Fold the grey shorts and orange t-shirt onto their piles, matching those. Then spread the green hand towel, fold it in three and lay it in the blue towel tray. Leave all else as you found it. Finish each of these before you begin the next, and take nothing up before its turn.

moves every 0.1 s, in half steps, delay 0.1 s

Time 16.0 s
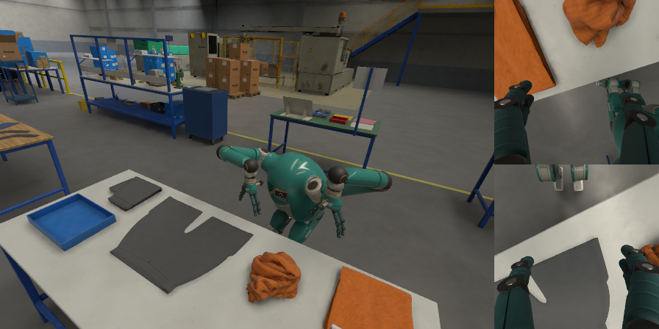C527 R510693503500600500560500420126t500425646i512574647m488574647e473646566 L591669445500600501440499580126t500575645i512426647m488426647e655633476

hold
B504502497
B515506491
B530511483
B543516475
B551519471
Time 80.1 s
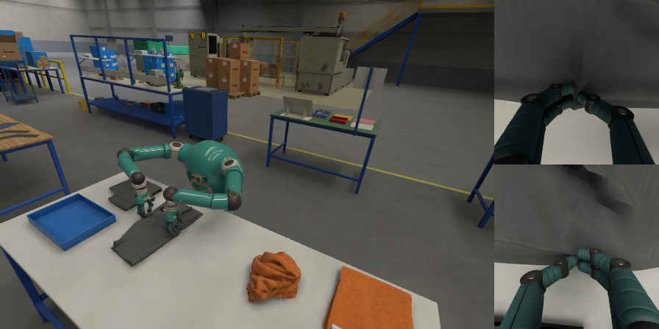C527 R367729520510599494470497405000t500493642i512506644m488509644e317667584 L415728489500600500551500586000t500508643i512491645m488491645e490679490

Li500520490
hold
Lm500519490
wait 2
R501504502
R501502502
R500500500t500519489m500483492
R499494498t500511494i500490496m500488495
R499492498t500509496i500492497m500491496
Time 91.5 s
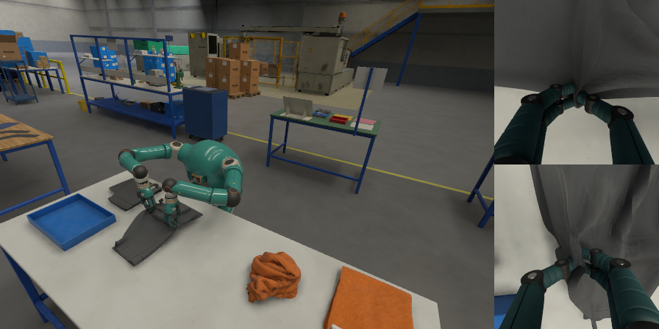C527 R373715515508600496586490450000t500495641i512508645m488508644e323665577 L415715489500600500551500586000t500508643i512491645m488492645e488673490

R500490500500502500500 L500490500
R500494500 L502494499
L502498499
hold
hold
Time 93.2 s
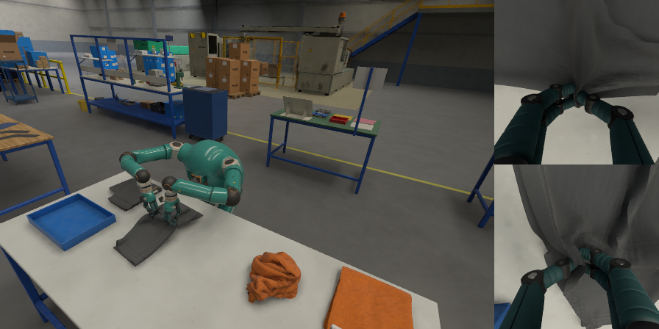C527 R377722512509600495586490449000t500495641i512508645m488508645e326668573 L415713489500600500551500586000t500508643i512491645m488492645e488672490

R503510498i500481490
R502506499t500514493i500486494m500486494
Rt500499500i500498499m500499499 L500500500
Rt500490504i500507502m500507502
Rt500488504i500508501m500508501
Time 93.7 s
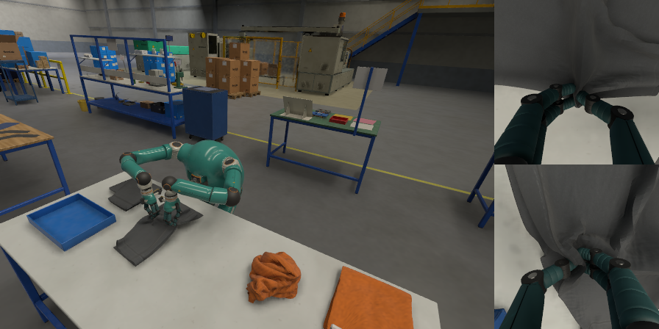C527 R378724512509600495586490449000t500494642i512508645m488508645e326669573 L415713489500600500551500586000t500508643i512491645m488492645e488672490

Rt500488504i500509501m500509501
Rt500494502i500504501m500504501
Rt500499501
Rt500497499i500503500m500503500
Rt500498500m500503500
hold
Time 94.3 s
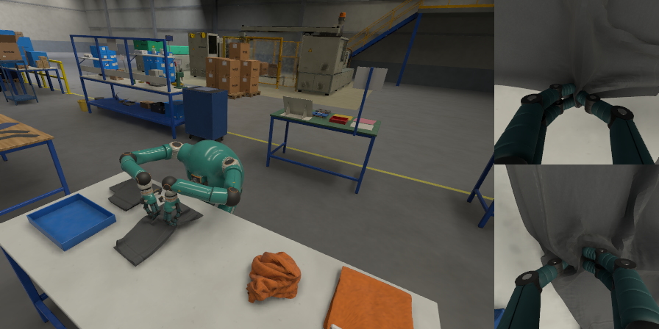C527 R378724512509600495586490449019t500481646i512517647m488517646e326669573 L415713489500600500551500586000t500508643i512491645m488492645e488672490

Rt500499500
Rt500496500i500504500m500504500
Ri500505500m500504500
hold
hold
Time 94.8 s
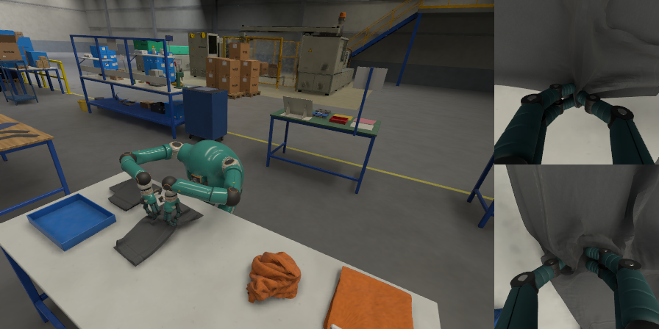C527 R378724512509600495586490449028t500477646i512522646m488522647e326669573 L415713489500600500551500586000t500508643i512491645m488492645e488672490

Rt500498500i500502500m500502500
R500494500500504500500
R500488500500508500500t500496500i500504500m500504500
R500480500501510502500
R500474500503514501500t500497500i500504500m500504500
R500470500503518501500t500496500i500504500m500504500
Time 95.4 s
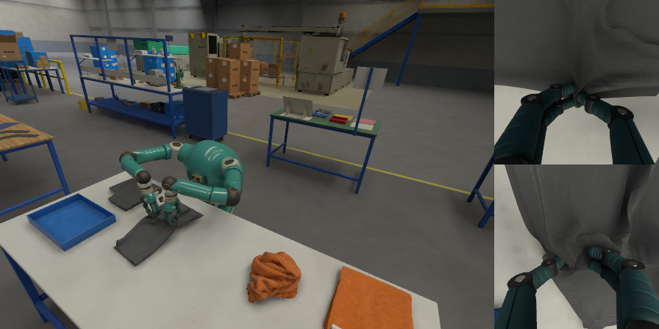C527 R377721512508600495582491444036t500473646i512526646m488526647e326667573 L415713489500600500551500586000t500508643i512491645m488492645e488672490

R498472501503520501500i500504500m500504500
R499478503503520501500t500495500i500505500m500505500
R498484501503522501500
R498490501503526501500t500497500i500503500m500503500
R498496501503528501500
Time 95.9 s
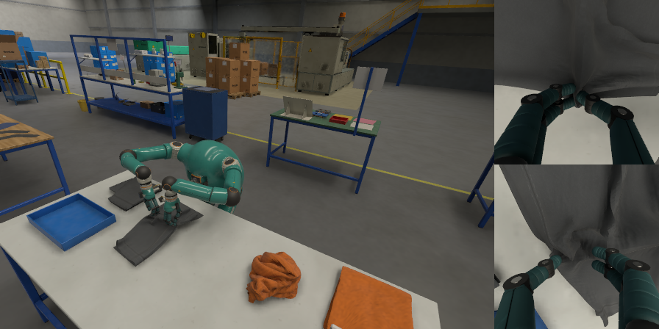C527 R377715512506600496570493429047t500467646i512532646m488532647e327663573 L415713489500600500551500586000t500508643i512491645m488492645e488672490

R499500503503530501500
R498500504503532501500
R495500503501534502500
R493502504501534502500
R493502504503532501500e498492504
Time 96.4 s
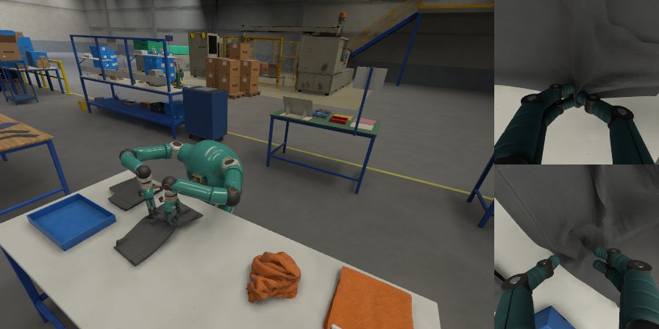C527 R376714513504600496545495411049t500466646i512533646m488533647e327663573 L415713489500600500551500586000t500508643i512491645m488492645e488672490

R493500504503532501500e499488503
R494498506503532501500
R494500506503534501500
R491502505501534502500
R490500506501532502500
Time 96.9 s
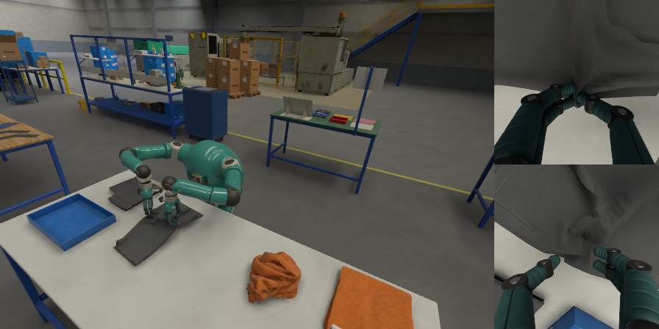C527 R374715514502600498515497401049t500466646i512533646m488533647e326661574 L415713489500600500551500586000t500508643i512491645m488492645e488672490

R491500508503532501500
R491502508503532501500
R491502508503532501500
R491500508503532501500
R491500508501530502500
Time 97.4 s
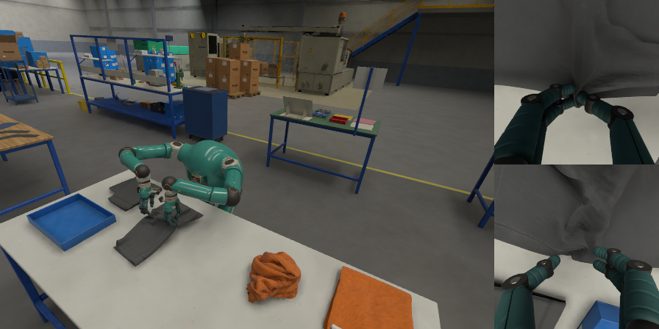C527 R372715516501600499485499401049t500466646i512533646m488533647e325661575 L415713489500600500551500586000t500508643i512491645m488492645e488672490

R490500506501526502500
R491502505502520499500
R495502503502514499500e497492506
R498500501500508500500
hold
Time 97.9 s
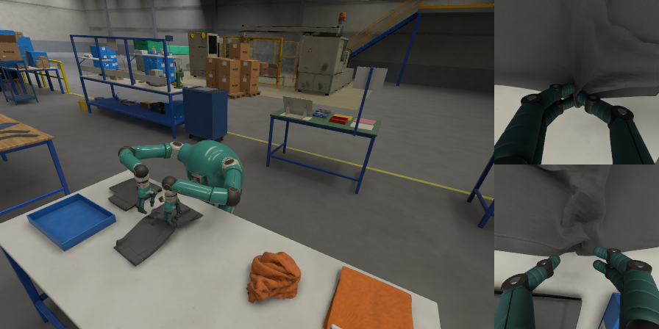C527 R370715518500600500466500406049t500466646i512533646m488533647e324659577 L415713489500600500551500586000t500508643i512491645m488492645e488672490

hold
hold
R500500500500494500500
R500500500500488500500i500499500m500499500
R500500500500482500500
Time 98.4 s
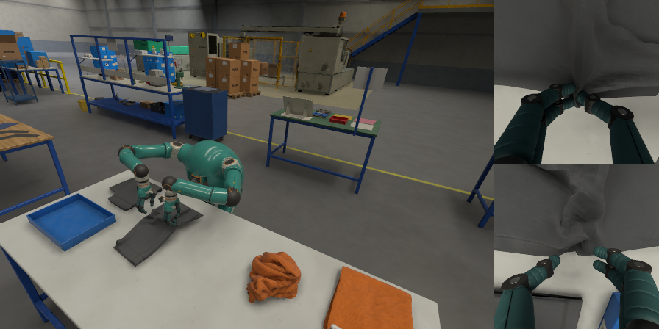C527 R370715518500600500469500405049t500466646i512533646m488533647e324659577 L415713489500600500551500586000t500508643i512491645m488492645e488672490

R502500499497476499500t500501500i500500501
R502500499497470499500i500499500m500499500
R502502499499466498500i500499500
R501502497499466498500t500505499i500497499m500497499
R502502496497468499500t500502500i500498500m500498500
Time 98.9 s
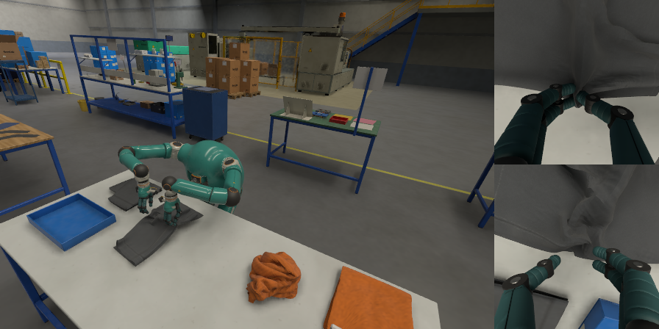C527 R370715517502600499497499400046t500468646i512531646m488531647e323661577 L415713489500600500551500586000t500508643i512491645m488492645e488672490

R502500496497468499500t500506499i500496500m500496500
R502502499499466498500t500501500i500498500m500499500
R502502499499466498500i500499500m500499500
R501502497497466499500t500500501
R501502497497466499500t500499500i500499500m500499500e500498500
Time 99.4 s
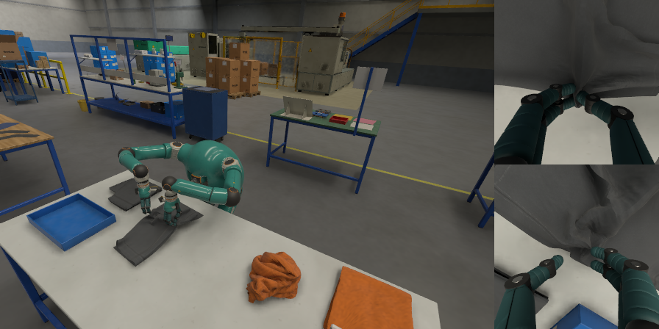C527 R370715516503600497528496404040t500471645i512529646m488529646e323663577 L415713489500600500551500586000t500508643i512491645m488492645e488672490

R502502499499468498500
R502502496497468499500
R502504496497466499500
R502504499497466499500
R502506499498468501500
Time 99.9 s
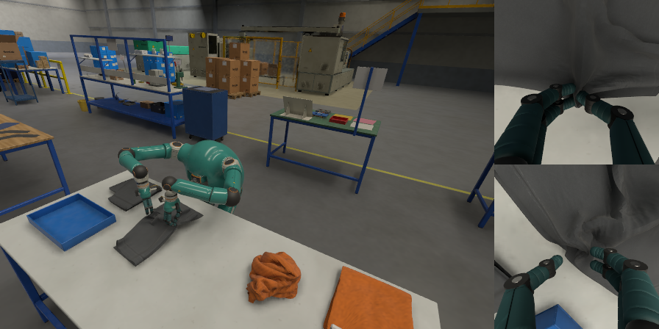C527 R371716516505600497556494418040t500470645i512528646m488528646e323664577 L415713489500600500551500586000t500508643i512491645m488492645e488672490

R501508497498468501500
R502510496497466499500
R501510497497466499500
R501510497498468501500
R501510497498470501500
